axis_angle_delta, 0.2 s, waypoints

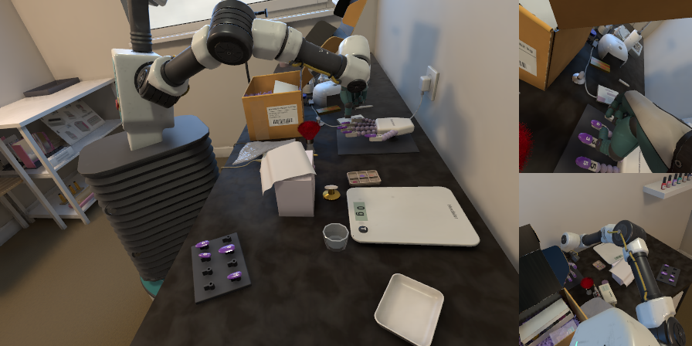R 573 -435 824, -3 -7 -100, 68 73 -7, 10, tips 17 29 106, 18 65 108, 6 43 74, -10 40 66, -21 39 59. Base. Camera -5 -1057 1195, 31 78 -55, 87 -46 -16

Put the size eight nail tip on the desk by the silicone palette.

position: -0.5 -2.7 2.8; rotation: -0.28 -0.83 0.49 6.0; gripper: 0.6; thumb: 0.0 0.2 0.0; index: 0.0 -0.4 0.0; middle: 0.0 0.0 0.0; ring: 0.0 0.1 -0.1; little: 0.0 0.0 -0.1
base: 0.0 0.0 0.0
